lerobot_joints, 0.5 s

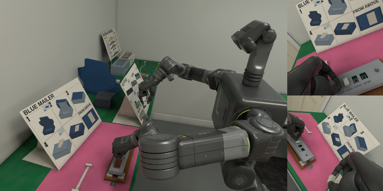R joints 67 59 -52 131 64 -84 44, 403 -191 218, 0 0 -100, 94 34 0, 5, tips 15 33 124, 16 61 125, 7 45 63, -10 43 56, -22 42 51. L joints 93 30 -117 114 -147 62 -64, 471 53 64, 8 -21 -97, -99 -8 -6, 0, tips 17 -40 124, 17 -54 124, 6 -43 70, -10 -40 62, -21 -39 56. Torso joints 312. Base. Camera 323 771 726, 9 -89 -44, -99 -13 8
{"right_j1.pos": 66.5, "right_j2.pos": 59.2, "right_j3.pos": -51.7, "right_j4.pos": 131.5, "right_j5.pos": 64.4, "right_j6.pos": -84.4, "right_j7.pos": 44.5, "right_grip.pos": 5, "right_thumb_x.pos": 15.4, "right_thumb_y.pos": 33.4, "right_thumb_z.pos": 123.9, "right_index_x.pos": 16.2, "right_index_y.pos": 60.8, "right_index_z.pos": 125.0, "right_middle_x.pos": 6.8, "right_middle_y.pos": 45.2, "right_middle_z.pos": 62.8, "right_ring_x.pos": -9.9, "right_ring_y.pos": 42.7, "right_ring_z.pos": 55.9, "right_little_x.pos": -21.9, "right_little_y.pos": 42.2, "right_little_z.pos": 50.6, "left_j1.pos": 93.4, "left_j2.pos": 30.2, "left_j3.pos": -117.1, "left_j4.pos": 113.8, "left_j5.pos": -146.8, "left_j6.pos": 62.2, "left_j7.pos": -64.4, "left_grip.pos": 0, "left_thumb_x.pos": 16.6, "left_thumb_y.pos": -40.1, "left_thumb_z.pos": 123.5, "left_index_x.pos": 16.9, "left_index_y.pos": -53.7, "left_index_z.pos": 124.4, "left_middle_x.pos": 6.3, "left_middle_y.pos": -43.4, "left_middle_z.pos": 70.0, "left_ring_x.pos": -9.8, "left_ring_y.pos": -40.2, "left_ring_z.pos": 62.1, "left_little_x.pos": -21.1, "left_little_y.pos": -39.3, "left_little_z.pos": 55.9, "t1.pos": 312.1, "forward.pos": 0.0, "left.pos": 0.0, "turn_left.pos": 0.0}

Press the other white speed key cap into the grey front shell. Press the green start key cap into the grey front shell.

{"right_j1.pos": 66.5, "right_j2.pos": 55.0, "right_j3.pos": -53.7, "right_j4.pos": 131.3, "right_j5.pos": 60.0, "right_j6.pos": -86.9, "right_j7.pos": 49.1, "right_grip.pos": 0, "right_thumb_x.pos": 16.8, "right_thumb_y.pos": 49.1, "right_thumb_z.pos": 119.0, "right_index_x.pos": 18.0, "right_index_y.pos": 45.6, "right_index_z.pos": 118.9, "right_middle_x.pos": 6.8, "right_middle_y.pos": 45.3, "right_middle_z.pos": 62.8, "right_ring_x.pos": -10.0, "right_ring_y.pos": 42.9, "right_ring_z.pos": 55.9, "right_little_x.pos": -21.6, "right_little_y.pos": 42.2, "right_little_z.pos": 50.5, "left_j1.pos": 94.3, "left_j2.pos": 30.2, "left_j3.pos": -116.8, "left_j4.pos": 114.3, "left_j5.pos": -145.5, "left_j6.pos": 62.7, "left_j7.pos": -65.0, "left_grip.pos": 6, "left_thumb_x.pos": 15.5, "left_thumb_y.pos": -28.0, "left_thumb_z.pos": 124.6, "left_index_x.pos": 15.7, "left_index_y.pos": -65.6, "left_index_z.pos": 125.3, "left_middle_x.pos": 6.4, "left_middle_y.pos": -43.6, "left_middle_z.pos": 72.0, "left_ring_x.pos": -9.7, "left_ring_y.pos": -40.2, "left_ring_z.pos": 63.6, "left_little_x.pos": -20.8, "left_little_y.pos": -40.2, "left_little_z.pos": 56.2, "t1.pos": 311.8, "forward.pos": 0.0, "left.pos": -0.1, "turn_left.pos": 0.0}
